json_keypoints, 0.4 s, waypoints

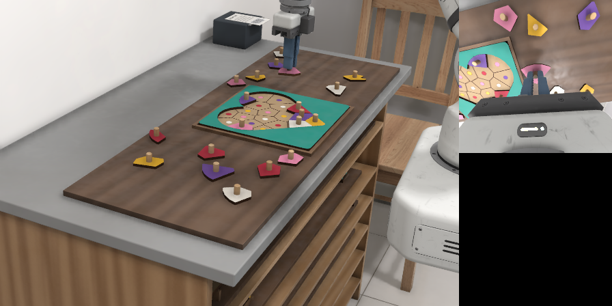R 514 -379 75, 0 -1 -100, -17 -99 1, 9. Camera 41 1165 617, 33 -84 -44, -92 -39 4
{"arm": {"points": [513.7, -378.0, 194.6, 516.5, -364.6, 74.5, 511.7, -393.3, 74.7]}}

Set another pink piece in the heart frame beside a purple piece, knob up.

{"arm": {"points": [537.0, -295.6, 190.5, 547.4, -286.8, 70.6, 527.8, -305.1, 70.5]}}
